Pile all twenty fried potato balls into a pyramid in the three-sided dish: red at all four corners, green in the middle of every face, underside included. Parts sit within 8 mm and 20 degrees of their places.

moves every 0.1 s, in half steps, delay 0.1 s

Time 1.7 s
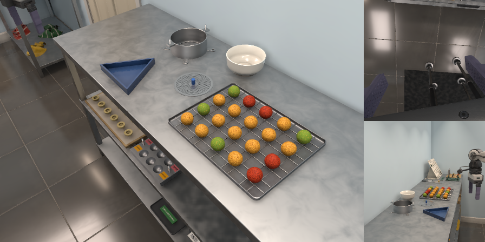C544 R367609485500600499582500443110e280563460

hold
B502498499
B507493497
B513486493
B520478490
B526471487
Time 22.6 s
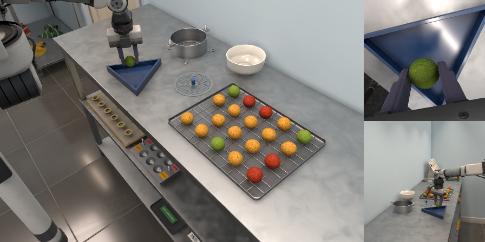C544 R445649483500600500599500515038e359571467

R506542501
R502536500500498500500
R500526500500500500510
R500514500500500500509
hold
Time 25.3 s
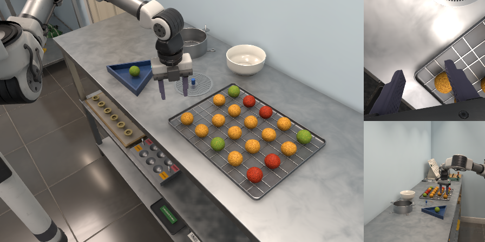C544 R487646426499600500599501516057e412565473

R541512441
R528516461
R515518478
R506512492
hold
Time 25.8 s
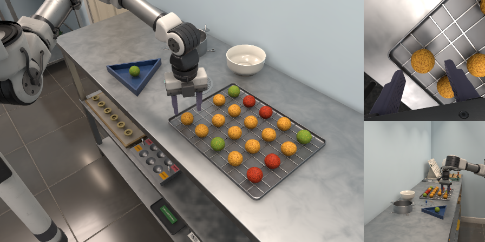C544 R493649417499600500599501516057e424567471

R500500500
hold
R500502500
R498512500
R496524501
R497534503
R499540502502500500483
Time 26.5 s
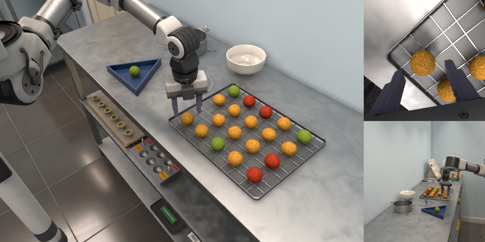C544 R493653417500600500599500516057e425569471

R500534500
R498524500
hold
R500504500
hold
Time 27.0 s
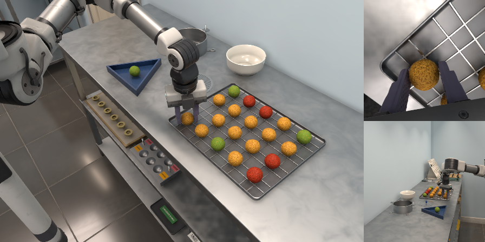C544 R493659417500600500599500516040e426572472

R500500500500500500496
R500500500500500500493
hold
hold
hold
R500500500500500500507
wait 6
R500480500
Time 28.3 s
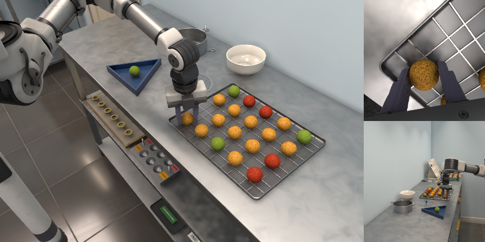C544 R493659417500600500599500516038e426572471

R497458503
R484438520
R471430542
R454446566498500500500
R439468582
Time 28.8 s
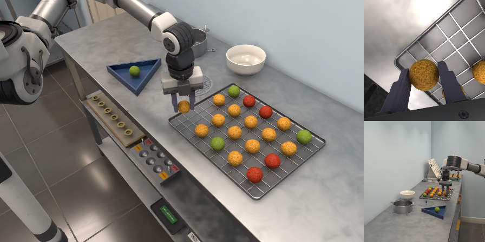C544 R490648422500600501599500516038e418565472

R434486592
R434496594
R432500594
R432500594
R432500594
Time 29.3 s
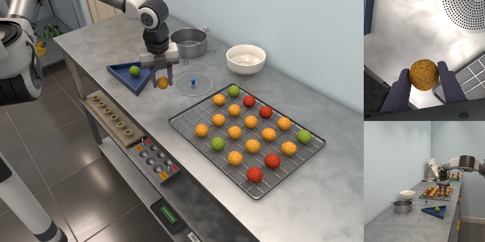C544 R471643448500600499599500516038e383565473

R434500594
R434500594
R432500592
R432500592
R434502592
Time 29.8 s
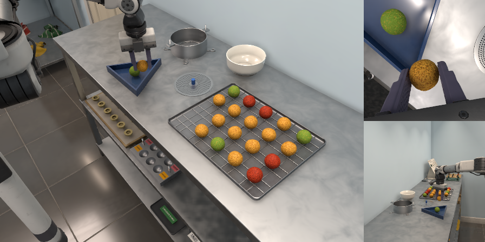C544 R455643471501600499599500516038e366567468

R441508582
R451512569
R466518547
R480520527
R493514512
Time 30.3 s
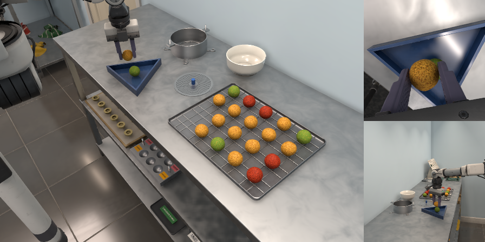C544 R440646491501600499599500516038e355571465

hold
hold
hold
R501516498
R501532498
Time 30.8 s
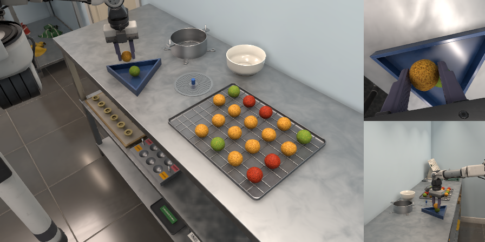C544 R440649492501600500599500516038e355572465

R500540498500500502500
R500540500
R500534500
R500524500500500500510
R500512500500500500509
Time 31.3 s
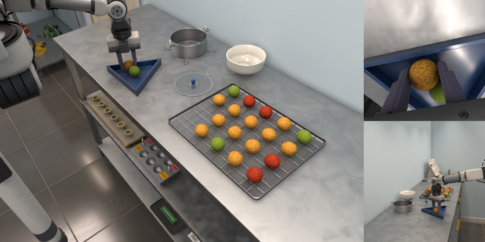C544 R440658492500600500599500516038e356576466

hold
hold
hold
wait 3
R500482500
R503464497500502500500
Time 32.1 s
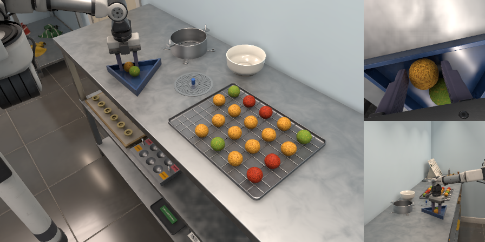C544 R440658491500600500599500516047e356576466

R519450485500508500500
R541446472500516500500
R566460458500524500500
R582478446500530500510
R588492440500532500500
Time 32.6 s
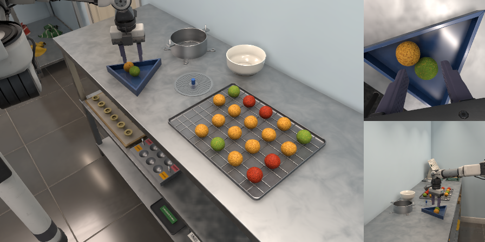C544 R451647484500600500600500502047e365571469

R588498440500534500500
R588498440500534500500
R588498440500532500500
R588498438498532499500
R588500438498532499500
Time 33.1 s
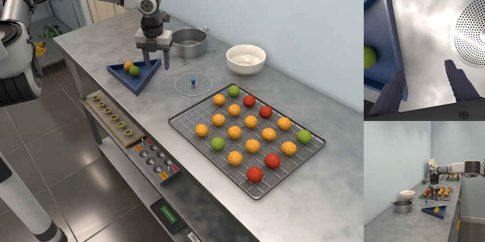C544 R472646470499600501597501474057e383571475

R588498440500532500500
R588498440502532500500
R588498440500532498500
R586500440500534498500
R586500440500534500500
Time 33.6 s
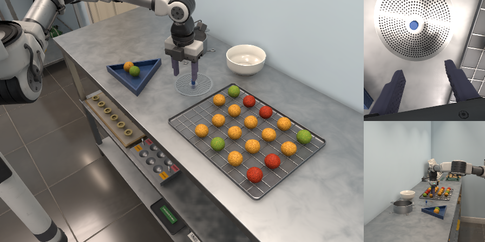C544 R495645453500600500585500447057e408573476

R585502441500532500500
R576508447500528500500
R562512457500524498500
R541516472500516498500
R523518484502510500500
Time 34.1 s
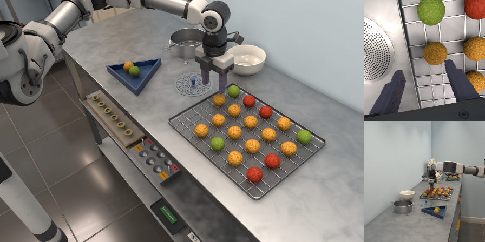C544 R517647438500600499565500424057e434578470

R509512494502506500500
hold
R500500500
hold
R502502500
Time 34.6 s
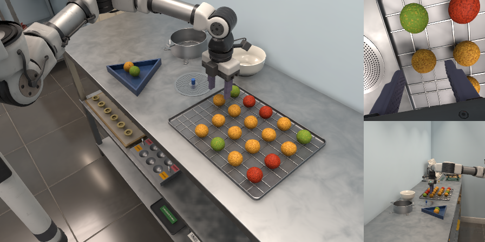C544 R519649437500600500563500422057e435578469

R502512501
R502524501
R500536500
R500540500500500500483
R500534500
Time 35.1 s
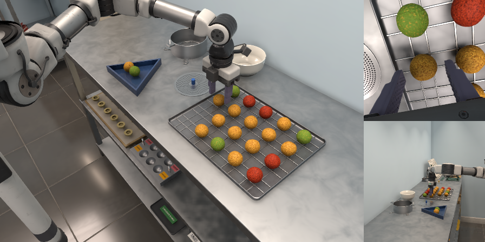C544 R519655437500600500563500422057e436581469

R500524500
hold
R500502500
R500500500500500500496
R500500500500500500493
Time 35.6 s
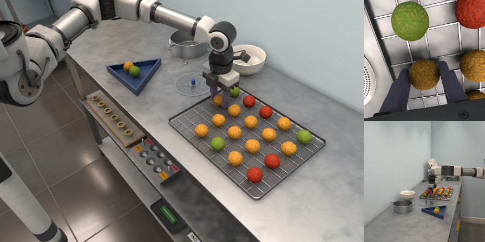C544 R519659437500600500563500422039e436583469

hold
hold
hold
R500500500500500500507
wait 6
R500482500
R497462503
R484442510
R465434519
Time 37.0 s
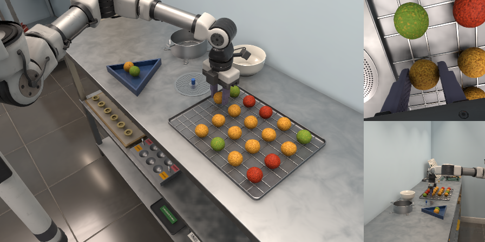C544 R519654437500600500563500422038e434580470

R440444533
R418464544498500500500
R409482550
R407492551
R405500551
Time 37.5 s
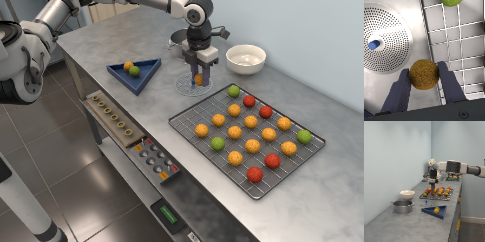C544 R502643446501600500563500422038e416574475

R405500551
R405500551
R407500551
R407500551
R405500551
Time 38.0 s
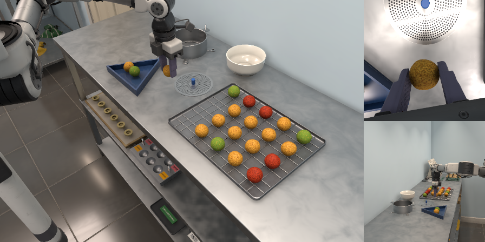C544 R475643461501600500563499422038e383573475

R405500551
R406500553
R407500551
R409502550
R418508544500500502500
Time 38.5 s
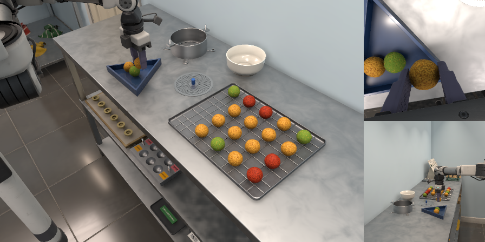C544 R452643474501600500563499422038e362574469

R433514537
R455518525
R475520514
hold
R499504502
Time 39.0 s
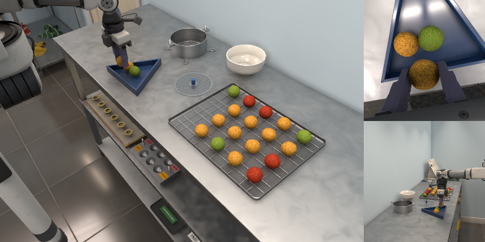C544 R437647483500600500563500422038e349576462

R500500500
hold
R500502500
R498516500
R498530499
R498540499
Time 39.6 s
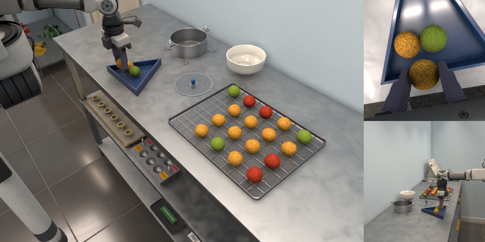C544 R436651483500600500563500422038e349578462

R498540500
R500534500
R500524500500500500510
R500512500500500500509
hold
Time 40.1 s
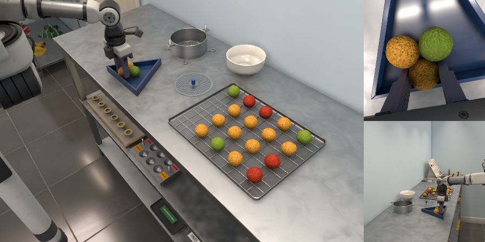C544 R436658483500600500563500422038e349582463

hold
hold
hold
hold
hold
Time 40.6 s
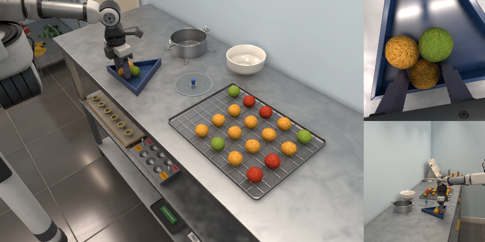C544 R436658483500600500563500422047e349582463

R500482500
R503462495
R519446477
R539442456
R558458435
